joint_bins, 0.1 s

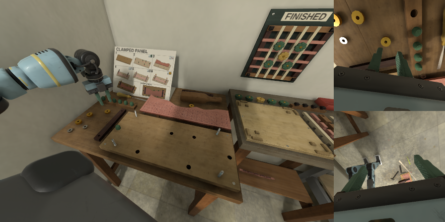R joints 155 83 -103 124 104 -103 42, 379 -399 956, 0 0 -100, 1 -100 0, 110. L joints 137 78 -101 87 -87 93 -98, 479 553 880, -1 -1 -100, 96 -28 -1, 32. Torso joints 321. Base. Head 29 41. Camera 215 40 1229, 66 36 -66, 48 -88 0

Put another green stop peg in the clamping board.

128 128 128 128 128 128 128 255 126 121 126 105 129 125 115 75 128 128 128 128 128 128
